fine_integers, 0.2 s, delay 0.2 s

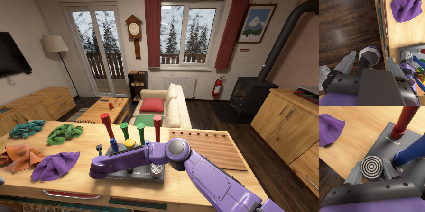R 548 205 84, 55 24 -80, 40 -92 0, 57. L 381 465 331, 0 0 -100, 72 -69 0, 94. Base. Camera 136 -22 711, 81 -22 -54, -26 -97 0
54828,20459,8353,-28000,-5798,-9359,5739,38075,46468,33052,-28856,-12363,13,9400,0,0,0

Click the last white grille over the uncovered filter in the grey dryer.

54866,20378,8427,-28002,-5807,-9366,7739,38089,46418,33045,-28853,-12361,13,9400,-2,0,-5
